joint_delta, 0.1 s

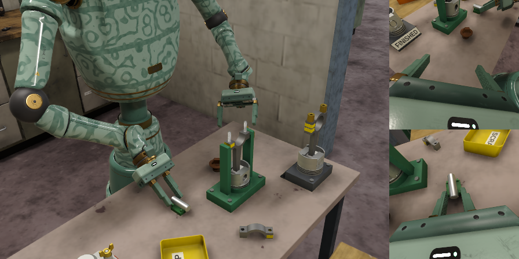R joints 29 40 -88 93 -10 -66 -57, 418 -207 825, 79 0 -61, -1 -100 0, 31. L joints -7 43 -32 103 84 -28 118, 346 168 876, 47 -67 -57, -87 -44 -20, 110. Torso joints 469. Base. Camera 1061 -757 1555, -60 61 -52, 73 69 -4

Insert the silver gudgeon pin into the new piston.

R494503502508493493504469 L498500500499502502496500 B500500501
